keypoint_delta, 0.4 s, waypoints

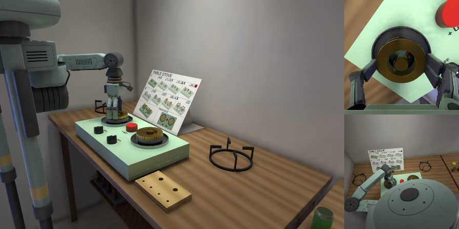R -252 339 1026, 0 100 0, -8 0 -100, 101. Base. Camera 445, 1 31 95, 100 -3 0

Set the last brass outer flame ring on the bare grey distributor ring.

R500502500499500491501500510 B500500500
